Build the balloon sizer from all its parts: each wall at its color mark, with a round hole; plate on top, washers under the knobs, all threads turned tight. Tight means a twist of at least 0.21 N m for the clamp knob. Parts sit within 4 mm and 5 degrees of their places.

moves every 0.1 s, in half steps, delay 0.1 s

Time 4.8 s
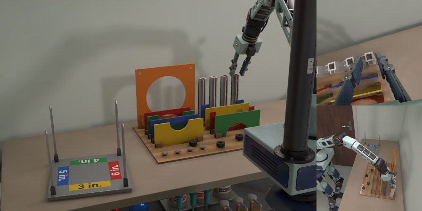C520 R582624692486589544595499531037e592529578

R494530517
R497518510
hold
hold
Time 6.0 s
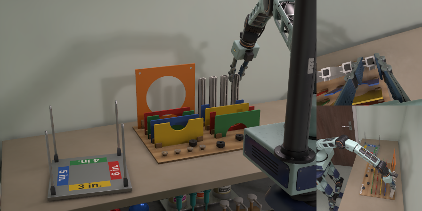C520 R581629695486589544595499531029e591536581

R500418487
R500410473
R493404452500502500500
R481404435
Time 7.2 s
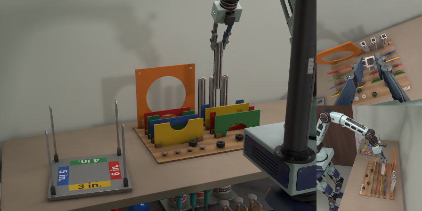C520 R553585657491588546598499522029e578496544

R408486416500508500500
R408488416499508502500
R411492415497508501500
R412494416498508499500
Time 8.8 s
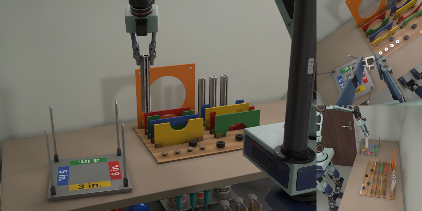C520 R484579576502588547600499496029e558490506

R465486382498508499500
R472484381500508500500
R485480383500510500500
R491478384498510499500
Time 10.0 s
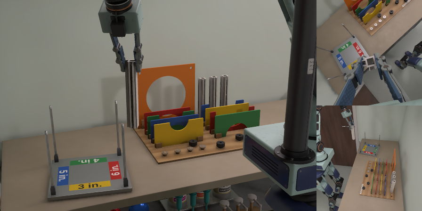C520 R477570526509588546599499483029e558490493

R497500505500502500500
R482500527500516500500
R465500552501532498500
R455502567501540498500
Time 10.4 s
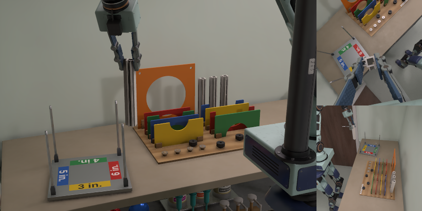C520 R475569529513588545597499475029e555491494

R456504570501540498500
R470512550500528500500
R484524528502516501500
R494526508
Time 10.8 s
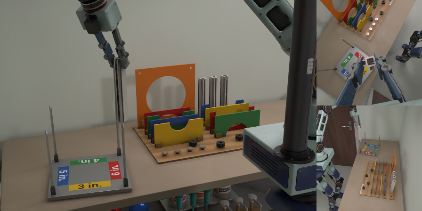C520 R467572542525588540587497451029e537502498

R497524501
R500514500
hold
R501500498
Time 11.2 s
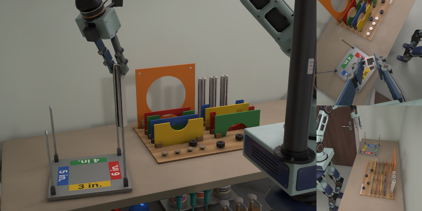C520 R467576543525588541587498450029e536504498

hold
R500504500500502500500
R499526502500510500500
R499552502500520500500
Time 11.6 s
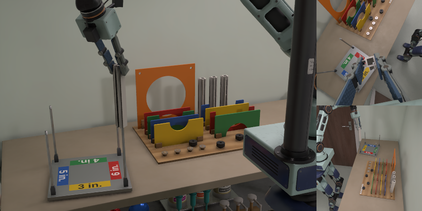C520 R467577542525588541586499449029e536504498

R499566502500534500500
R499570502500546500500
R501572503500550500500
R501574503500552500500
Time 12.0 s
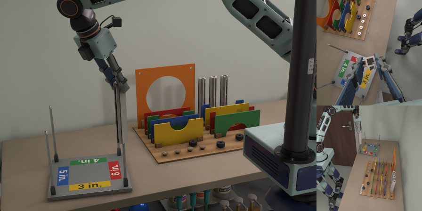C520 R467591543536588532568499427029e528512500

R501572503500552500500
R503572504500552500500
R503570504500550500500
R501564503499544502500
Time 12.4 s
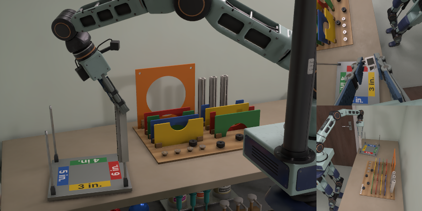C520 R467607543546587516535499406029e518525506

R499550502501528503500
R500536500502512501500
R500520500
R502508501500500500500
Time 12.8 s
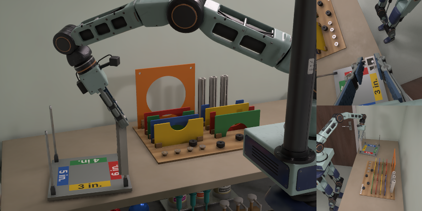C520 R467617543548588508518499402029e515532510

hold
R499498502
hold
hold
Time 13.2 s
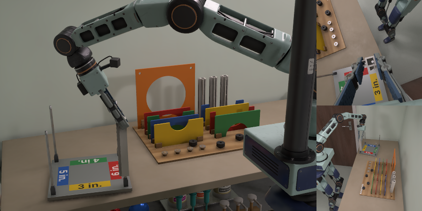C520 R468618543547588508518499402029e515533510

R500500500
R501502498
R500506496
R501510494
R500512496
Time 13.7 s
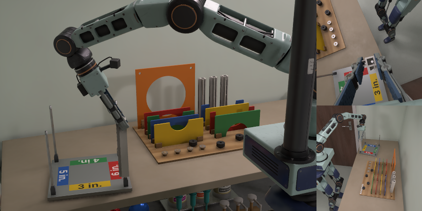C520 R468619543547588508518499402029e514533509

R501510498
R500510500
R500510500
R500510500
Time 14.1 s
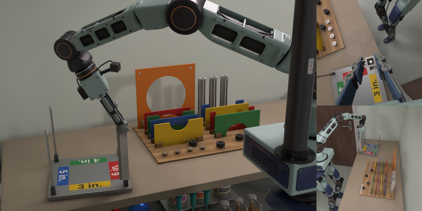C520 R468621543547588508518499402029e514533509

R500510500
R500512500
R500512500
R500512500
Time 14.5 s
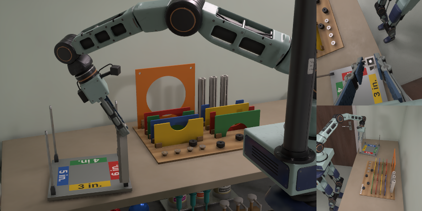C520 R468623543547588508518499402029e514534509

R500510500
R500510500
R500510500
R500510500
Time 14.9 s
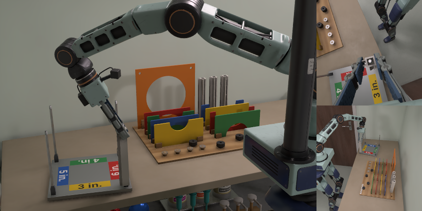C520 R468626543547588508518499402029e513535509

R500510500501500503500
R498510499
R498512499
R500500500500500500500
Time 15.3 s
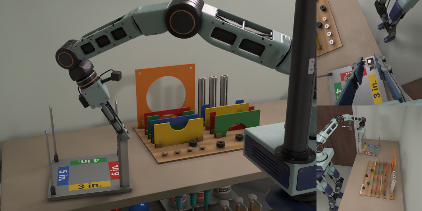C520 R468627543547588508518500402029e513536509

R500500500
hold
hold
hold
hold
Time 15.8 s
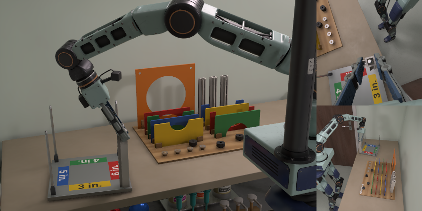C520 R468627543547588508518500402029e513536509

R498500499500500500513
hold
hold
R500500500
hold
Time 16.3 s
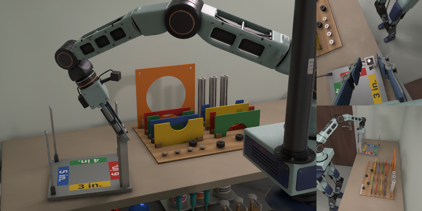C520 R468627542547588509518500402042e513536509

hold
R490480497
R479458496500500500495
R475444501
R479442507
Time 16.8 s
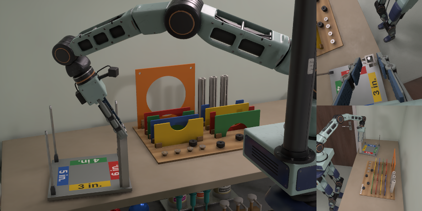C520 R465623542547588509518500402042e513536509

R496442530500496500500
R519448556500490500500
R541458579500484500500
R556472593500480500500
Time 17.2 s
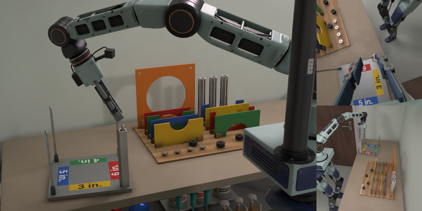C520 R464610548546588510522500402037e514535512

R566482600500476500500
R569488599500474500500
R572494598502472501500
R572498598502468501500
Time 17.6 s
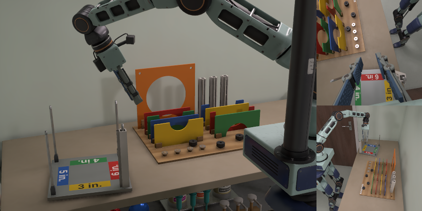C520 R478606569544588517538499407037e522522517

R572498597502468501500
R571500596503468499500
R572502597501466498500
R574504597500466500500
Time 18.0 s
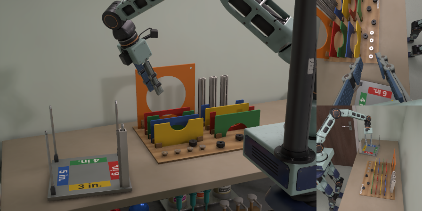C520 R494605590538588527559500419037e532511521

R574504597502466501500
R575506596502464501500
R573508595502464501500
R575508596502464501500
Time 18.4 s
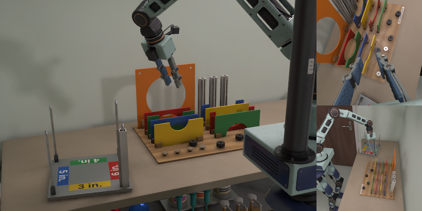C520 R511607611530588536578499437037e542505527

R573508595500464500500
R574508593500464500500
R576510594502464501500
R576510594502464501500
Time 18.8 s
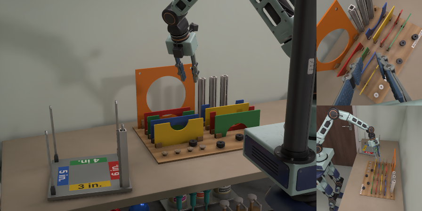C520 R527609632519589542592499461037e552502536

R575510596502464501500
R575510596502464501500
R576510594502462501500
R577512592500462500500
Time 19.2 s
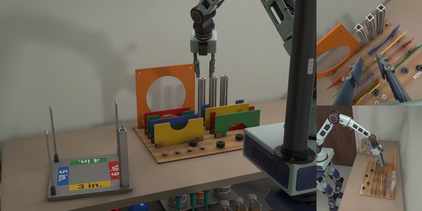C520 R544611653507589546599499487037e565504550

R578512595500462500500
R575512591502464501500
R567510580502468501500
R556510566502472501500
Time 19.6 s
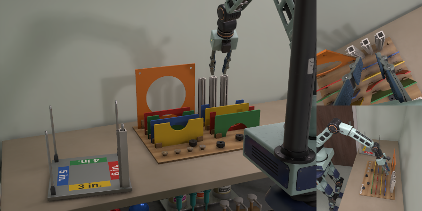C520 R560614672494589546599499515037e585512565

R538508548502480501500
R525504530502488501500
R510502512
R503502504
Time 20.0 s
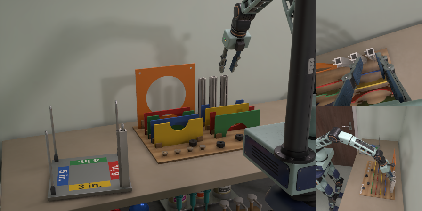C520 R570616684487589544595499530037e597521573

hold
hold
R495522511500498500500
R492542521
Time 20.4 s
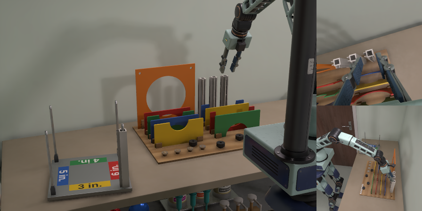C520 R570617684486589544595499530037e597521573

R490552524
R493544523
R493534519
R496528513
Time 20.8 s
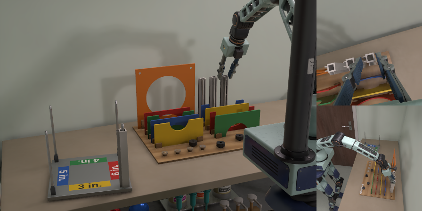C520 R568626689486589544595499531037e596530578

R498516508
hold
hold
R501500498500500500463
